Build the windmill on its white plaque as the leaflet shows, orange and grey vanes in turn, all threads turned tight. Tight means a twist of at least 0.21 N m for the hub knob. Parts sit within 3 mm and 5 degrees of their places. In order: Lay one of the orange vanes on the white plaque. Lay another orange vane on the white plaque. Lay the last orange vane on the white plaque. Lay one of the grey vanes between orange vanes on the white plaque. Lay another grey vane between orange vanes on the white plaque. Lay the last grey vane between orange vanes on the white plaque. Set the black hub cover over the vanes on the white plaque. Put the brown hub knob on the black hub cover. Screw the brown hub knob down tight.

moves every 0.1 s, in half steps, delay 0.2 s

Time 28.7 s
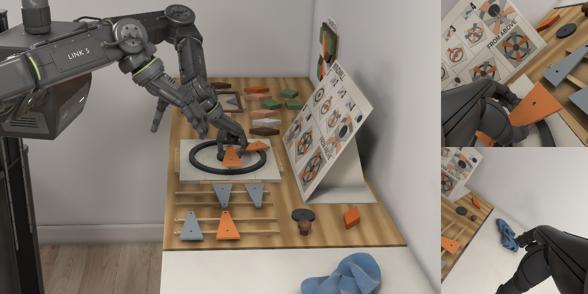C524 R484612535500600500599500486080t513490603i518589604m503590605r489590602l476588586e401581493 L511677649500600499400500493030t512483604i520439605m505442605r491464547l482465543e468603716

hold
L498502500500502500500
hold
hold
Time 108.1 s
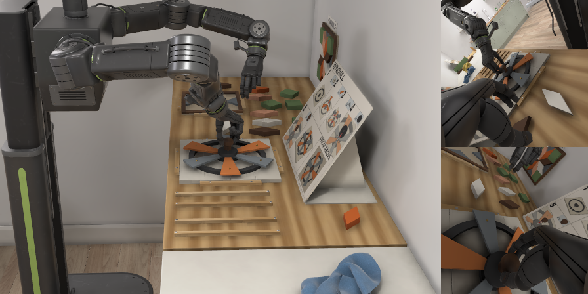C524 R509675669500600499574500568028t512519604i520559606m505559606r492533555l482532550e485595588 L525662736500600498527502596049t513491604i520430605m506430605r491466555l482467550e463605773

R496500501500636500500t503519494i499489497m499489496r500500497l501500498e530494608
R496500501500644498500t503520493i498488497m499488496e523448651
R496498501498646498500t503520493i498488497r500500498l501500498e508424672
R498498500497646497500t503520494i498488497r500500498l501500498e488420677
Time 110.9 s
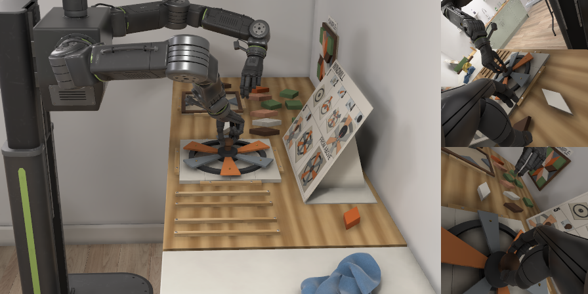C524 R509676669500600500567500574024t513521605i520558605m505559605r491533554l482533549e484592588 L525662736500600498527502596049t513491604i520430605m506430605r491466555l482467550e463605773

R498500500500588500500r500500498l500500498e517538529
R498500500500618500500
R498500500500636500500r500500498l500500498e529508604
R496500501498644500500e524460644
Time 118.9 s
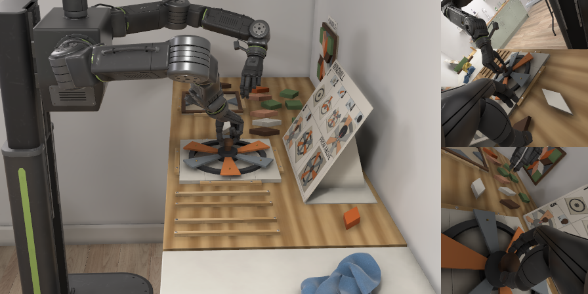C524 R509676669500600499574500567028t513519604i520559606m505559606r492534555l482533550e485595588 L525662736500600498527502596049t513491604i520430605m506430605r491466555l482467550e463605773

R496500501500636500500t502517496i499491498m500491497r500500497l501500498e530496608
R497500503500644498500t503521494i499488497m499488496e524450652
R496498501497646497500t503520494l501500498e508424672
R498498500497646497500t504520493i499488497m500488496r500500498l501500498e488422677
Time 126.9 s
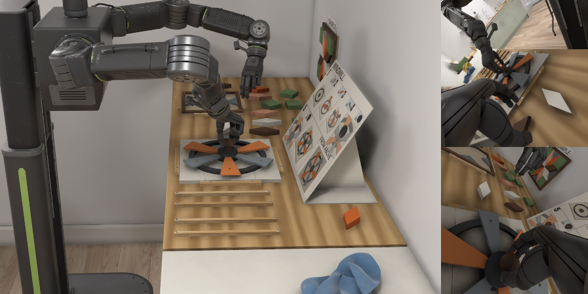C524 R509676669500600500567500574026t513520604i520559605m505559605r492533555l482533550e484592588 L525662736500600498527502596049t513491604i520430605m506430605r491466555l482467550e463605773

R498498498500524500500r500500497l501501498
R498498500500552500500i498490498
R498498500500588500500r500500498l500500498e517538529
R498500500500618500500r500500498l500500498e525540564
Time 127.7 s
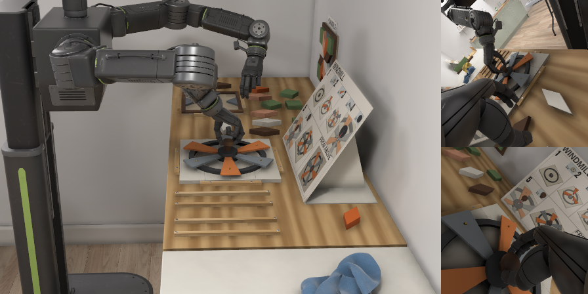C524 R509676669498600501600501506024t512521604i520558605m506559605r492533550l482534545e489596603 L525662736500600498527502596049t513491604i520430605m506430605r491466555l482467550e463605773

R498498498496646499500r500501499l500501499e478444659
R498498498498642498500t502516496i499492498m500492498e474468631
R498498498498622498500t500505499i500497499m500497499r499500500l501500500e475484598
R498498498500590498500t499500500i500501500m500501500r500499501l500499501e479492572
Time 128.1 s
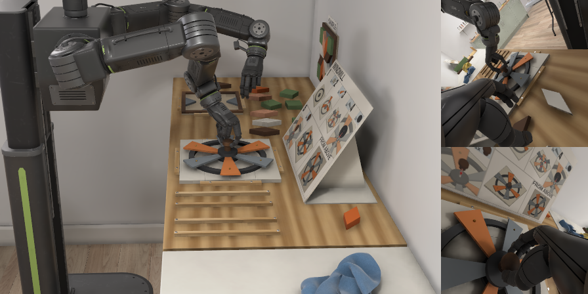C524 R509676669499600500568501427024t512521604i520558605m505558605r492534548l482534544e487585629 L525662736500600498527502596049t513491604i520430605m506430605r491466555l482467550e463605773

R498498498500532498500t499499500m500501500e492500528
R498498498500474500500t500499500i499502500m500502500e505504487
R497498497500420500500t500498500i499502500m500502500e518512445
R500498498500384500500t500496500i500504500m500504500e518504426
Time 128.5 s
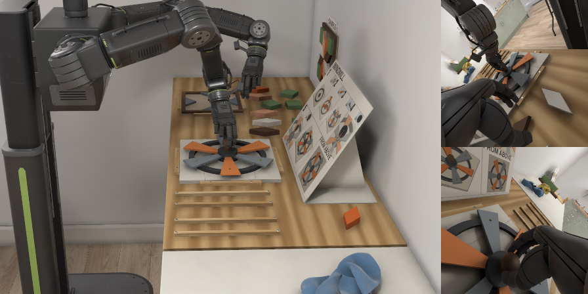C524 R509676669500600500530500405028t512520604i521560605m505560605r492533549l482533544e485584636 L525662736500600498527502596049t513491604i520430605m506430605r491466555l482467550e463605773

R498500498500364500500t500496500i500503500
R496498501502356500500m500501500e509494402
R494498499502354500500r500500502l500500501e510518369
R494498499502354500500l500500503e505542341
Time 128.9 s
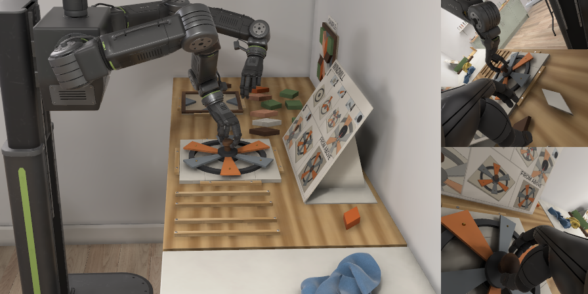C524 R509676669500600499584500445035t512516604i520563605m505564605r492533549l482533544e487583623 L525662736500600498527502596049t513491604i520430605m506430605r491466555l482467550e463605773

R497498497502354500500m500501500r500501504l500499503e493550340
R499498494502358498500t501503500i500497500m500497500r499501505l500500505e482546354
R499498496503380497500t501505500i500495500m500495500e478532392
R499498496503410497500e481528426
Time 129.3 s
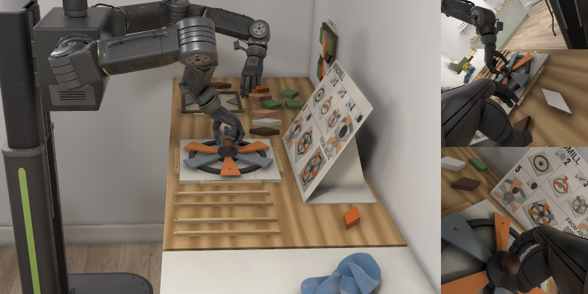C524 R509676669499600499596502530036t512515604i520563605m505564605r492533552l482533547e487590597 L525662736500600498527502596049t513491604i520430605m506430605r491466555l482467550e463605773

R500498498504468499500t500504500i500495500m500495500r500500501e490536457
R500498498502524500500t500504500i499500500m500500499
R498500498502580500500t500504499i500498499m500498499
R498500498500616500500t501512497i499494498m500494497r500500498l501500498e525534564
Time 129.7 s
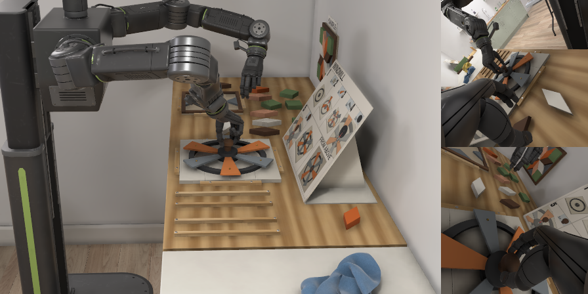C524 R509676669500600499574500567028t513519604i520559606m505559606r491534556l482533550e485595588 L525662736500600498527502596049t513491604i520430605m506430605r491466555l482467550e463605773

R497498503500636500500t503520494i499489497m500489496e530490614
R497498503500644498500t503520494i498489497m500488496r500500497e524448654
R498498500497644497500i498489498l501500498e508424672
R498496500497646497500r500500498e490424674
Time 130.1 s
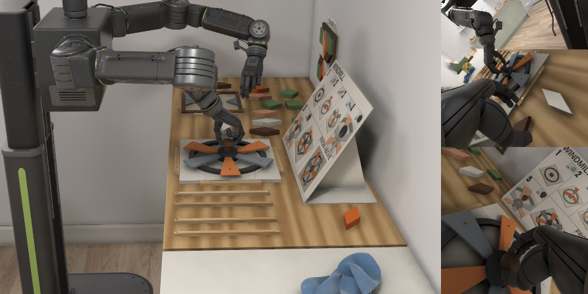C524 R509676669498600500600502506025t511521604i520559605m505559604r492534554l482533549e489596603 L525662736500600498527502596049t513491604i520430605m506430605r491466555l482467550e463605773

R500496500497646497500t504519494r500500498l500500498e478444657
R500496500498642498500t503515496i499492498m500492498e472466633
R498496500498622498500t501505499i500497499m500497499r500500501l500500501e475484600
R498496500500590498500t499500500i500501500m500501500e481494570
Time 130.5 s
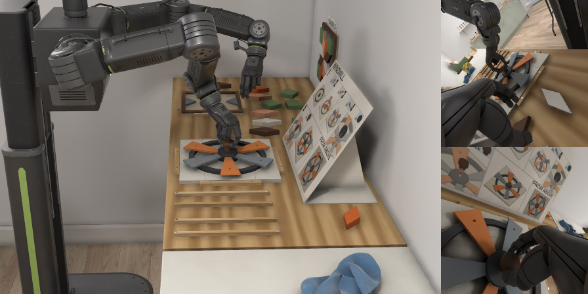C524 R509676669500600500568501427024t512521604i520558605m505558605r492534552l482533547e487585630 L525662736500600498527502596049t513491604i520430605m506430605r491466555l482467550e463605773

R498498500500532498500t500499500i500501500m500501500e492498526
R498498498500476500500t500498500i499502500m500502500e505504487
R497498497500420500500t501498500i499502500m500502500e516510445
R499498496500384500500t500497500i499503500m500503500e518502424
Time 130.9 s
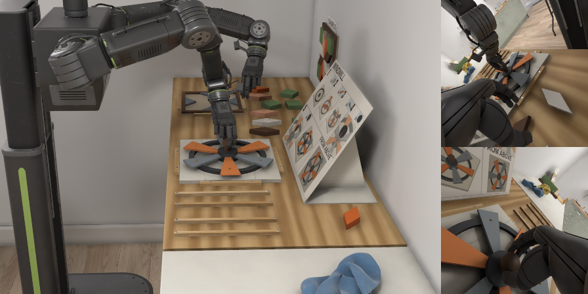C524 R509676669500600500531500405028t511520604i521560605m505561605r492534553l482533548e485584636 L525662736500600498527502596049t513491604i520430605m506430605r491466555l482467550e463605773

R500498498502364500500i500502500m500501500
R498498498502358500500e510494397
R494498499500356500500t500498500e510516371
R494498499502354500500e505542347
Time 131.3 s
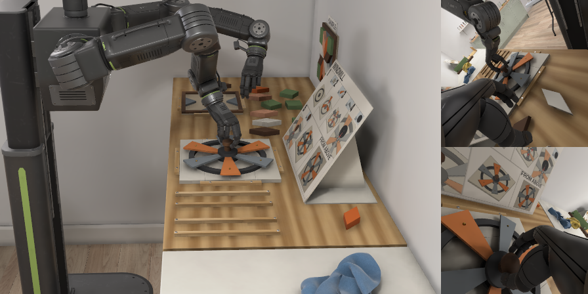C524 R509676669500600500577500437033t511517604i520563605m505563605r492534553l482533548e487584627 L525662736500600498527502596049t513491604i520430605m506430605r491466555l482467550e463605773

R497498497502354500500t501499500m500501500r500500501l500500501e493550342
R499498494502358500500t501503500i500497500m500497500r500500503l500500502e482546354
R499498494503380497500t501505500i500495500m500495500e478534392
R499498496503406497500i500495500e481524426
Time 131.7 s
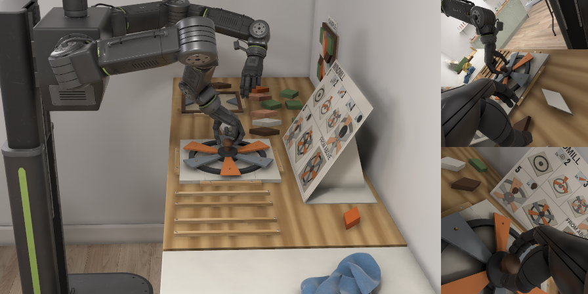C524 R509676669499600499598501519035t511516604i520563605m505563605r492534553l482533548e488588603 L525662736500600498527502596049t513491604i520430605m506430605r491466555l482467550e463605773

R500498498503444497500t500504500i500495500m500499500
Rt500499501i500499500m500499500
R498498498502492500500t501507499i499496499m500496499r500500499
Rt501516496i499493498m500491497r500500497l500500498
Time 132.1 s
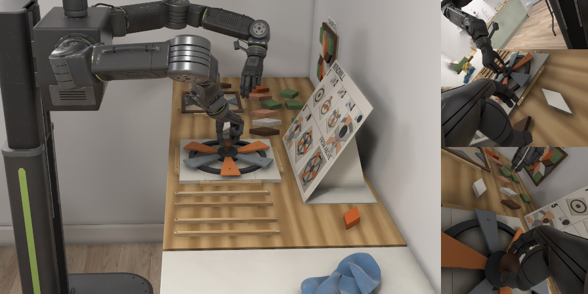C524 R509676669501600499568500573027t513519604i520559606m505560606r492534556l482533550e485592588 L525662736500600498527502596049t513491604i520430605m506430605r491466555l482467550e463605773

Rt502522493i499489497m500489496
R500498498500504500500l501500498
R498498498500524500500t502522493i498488497m499488496r500500498l501500498
R498498500500552500500r500500498
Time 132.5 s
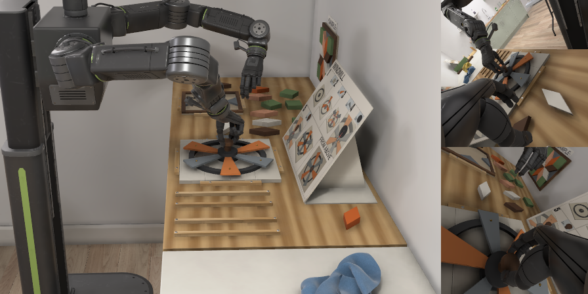C524 R509676669500600500567500574024t513521604i520558605m506559605r492534553l482533548e484593587 L525662736500600498527502596049t513491604i520430605m506430605r491466555l482467550e463605773

R498500500500588500500r500500498l500500498e517536529
R498500500500618500500r500500498l500500498e525538564
R498500500500636500500e528504608
R496500501500642500500i499489497r500500498l500500498e523460647
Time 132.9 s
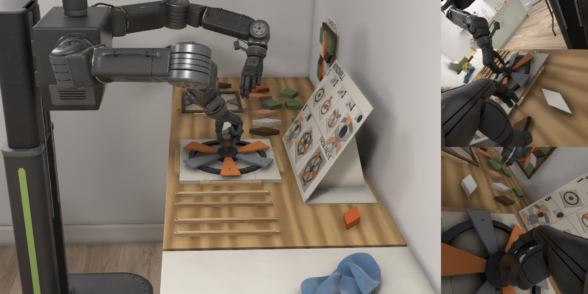C524 R509676669500600500589500546024t512521604i520558605m505558605r492533551l482533546e487598592 L525662736500600498527502596049t513491604i520430605m506430605r491466555l482467550e463605773

R496500499498644498500e509428668
R498500498496646499500e490422674
R498498498496646499500r500501499l500501499e478444659
R498498498498642498500t502516495i498492498m500491497e472466633
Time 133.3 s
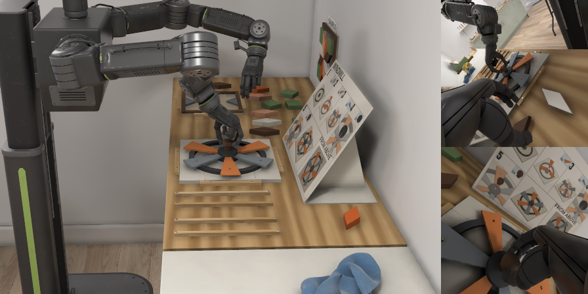C524 R509676669499600501593501463024t512521604i520558605m504558605r492533549l482533544e489589618 L525662736500600498527502596049t513491604i520430605m506430605r491466555l482467550e463605773

R498498498500622498500t500506499i499497499m500497499r499500500l501500500e475484600
R498498500500590498500t500499500i500501500m500501500r500499501l500499501e481494570
R498498500500532500500i500501500e493500524
R498498498500474500500t500498500i500502500m500502500e505506487
